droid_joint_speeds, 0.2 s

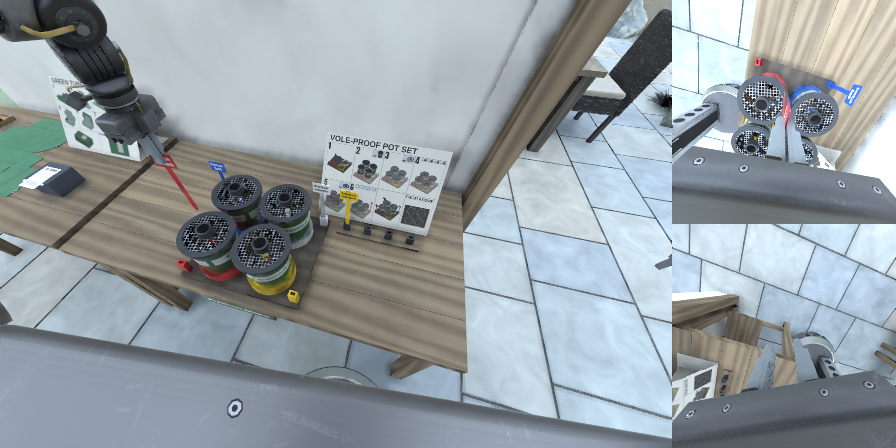R joints 113 9 103 102 69 20 44, 411 -578 341, 0 0 -100, -91 -42 0, 26. L joints 130 48 -139 87 -75 27 28, 528 484 388, -1 -1 -100, 100 -7 0, 1. Torso joints 824. Base. Camera 124 11 752, 59 9 -80, 14 -99 0

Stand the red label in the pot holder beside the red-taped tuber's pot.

[0.00, -0.01, 0.00, 0.01, 0.00, 0.00, 0.00, 0.77, 0.10, 0.42, -0.22, -0.07, -0.04, -0.18, -0.59, 1.00, 0.000, 0.000, 0.000, 0.00]
